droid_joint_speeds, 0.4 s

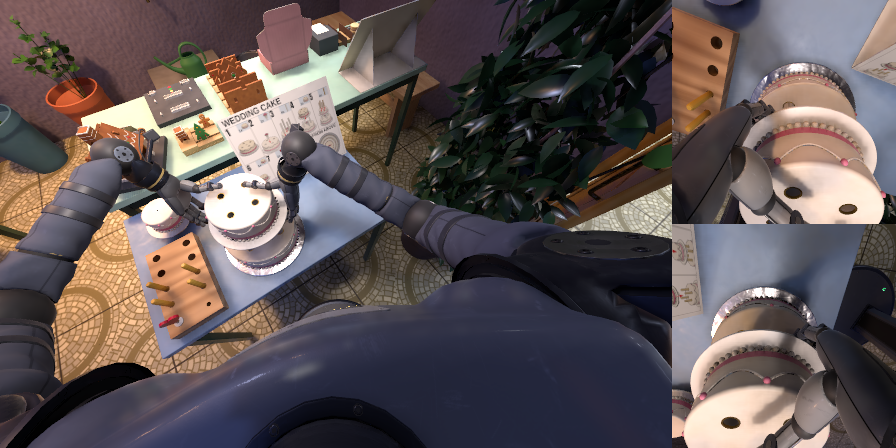R joints 35 10 -48 96 47 -91 160, 485 78 231, 16 86 -49, -18 -46 -87, 96, tips 15 -28 114, 21 119 115, 4 122 116, -12 119 113, -29 118 91. L joints 45 44 -47 83 83 -91 104, 515 206 232, -24 -85 -48, -4 -48 88, 96, tips 14 27 114, 21 -119 116, 4 -122 115, -13 -119 113, -29 -118 91. Torso joints 799. Base. Head -16 64. Camera 111 -16 769, 42 -12 -90, -28 -96 0

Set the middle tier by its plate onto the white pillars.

[-0.05, 0.11, 0.05, 0.11, 0.04, -0.02, -0.03, 0.00, 0.000, 0.000, 0.000, 0.000, 0.003, -0.001, 0.000, 0.000, 0.000, -0.001, 0.006, -0.002, 0.000, 0.000, 0.000, 0.01, 0.02, 0.01, -0.05, 0.01, -0.01, -0.06, 0.00, 0.000, 0.000, 0.000, -0.001, -0.005, -0.004, 0.000, 0.000, 0.000, 0.000, -0.007, -0.002, 0.000, 0.000, 0.000, 0.000, 0.000, 0.000, 0.000, 0.00, 0.00]
